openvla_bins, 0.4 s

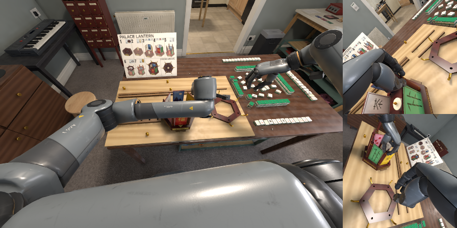R 380 -128 530, 0 52 85, -90 -38 23, 11, tips 17 33 123, 25 60 125, 6 60 124, -13 40 67. L 139 -80 598, 0 49 87, -12 87 -48, 9, tips 17 -35 124, 25 -58 125, 6 -62 125, -14 -43 56. Base. Head -8 58. Camera 646, 0 -54 -84

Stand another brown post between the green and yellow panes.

128 128 128 128 128 128 27 128 128 128 128 128 128 128 128 128 128 128 128 127 119 113 128 128 129 44 128 132 128 128 126 128 128 125 128 128 128 129 128 128 128 128 128
